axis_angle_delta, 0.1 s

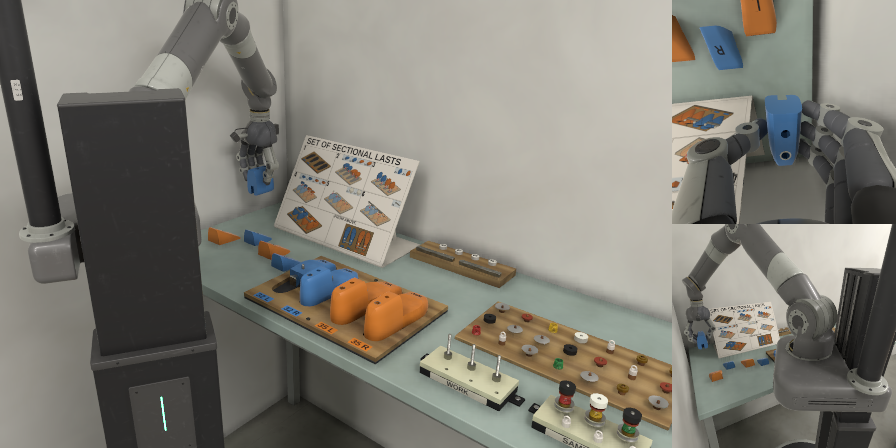R 591 -356 153, 6 1 -100, 92 38 6, 40, tips 0 -33 175, 30 31 178, 0 30 178, -30 28 178. Base. Camera -1132 -25 709, 88 -29 -38, -32 -95 1

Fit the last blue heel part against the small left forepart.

position: -4.5 1.2 0.3; rotation: 0.03 0.00 -1.00 17.4; gripper: 2.5; thumb: 0.0 1.3 -0.4; index: 0.0 -0.8 -0.2; middle: 0.0 -0.7 -0.2; ring: 0.0 -0.6 -0.1
base: 0.0 0.0 0.0
